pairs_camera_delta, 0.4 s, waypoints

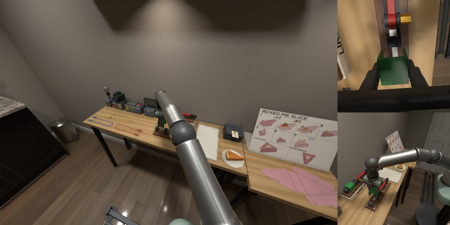R -51 70 847, 0 80 60, -35 57 -75, 47. Camera 688, 0 -80 -60

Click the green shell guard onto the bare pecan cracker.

position x=-9 y=+22 z=+17 rotation rx=-0.1 ry=+0.1 rz=+0.0 grip=-11
